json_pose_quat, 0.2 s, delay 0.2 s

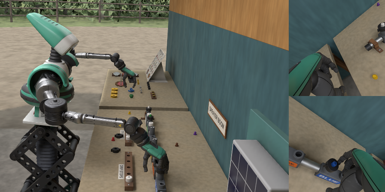R 548 -597 949, 0 1 -100, 99 -14 0, 45, tips 15 7 124, 14 89 125, 6 44 74, -10 40 66, -22 39 60. L 448 447 1029, 1 0 -100, -100 1 -1, 23, tips 15 -20 124, 15 -73 125, 7 -43 74, -10 -40 66, -21 -39 60. Base. Camera 408 -1854 1632, 6 96 -28, 100 -5 4
{"right": {"position": [0.548, -0.597, 0.949], "rotation": [0.004, -0.755, -0.656, -0.003], "gripper": 0.045, "thumb": [0.015, 0.007, 0.124], "index": [0.014, 0.089, 0.125], "middle": [0.006, 0.044, 0.074], "ring": [-0.010, 0.040, 0.066], "little": [-0.022, 0.039, 0.060]}, "left": {"position": [0.448, 0.447, 1.029], "rotation": [0.004, -0.705, 0.709, -0.002], "gripper": 0.023, "thumb": [0.015, -0.020, 0.124], "index": [0.015, -0.073, 0.125], "middle": [0.007, -0.043, 0.074], "ring": [-0.010, -0.040, 0.066], "little": [-0.021, -0.039, 0.060]}, "base": [0.000, 0.000, 0.000]}

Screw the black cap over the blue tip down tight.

{"right": {"position": [0.566, -0.586, 0.948], "gripper": 0.024, "thumb": [0.015, 0.025, 0.123], "index": [0.016, 0.072, 0.125], "middle": [0.006, 0.044, 0.071], "ring": [-0.010, 0.040, 0.063], "little": [-0.021, 0.039, 0.057]}, "left": {"ring": [-0.010, -0.039, 0.065], "little": [-0.022, -0.039, 0.059]}}
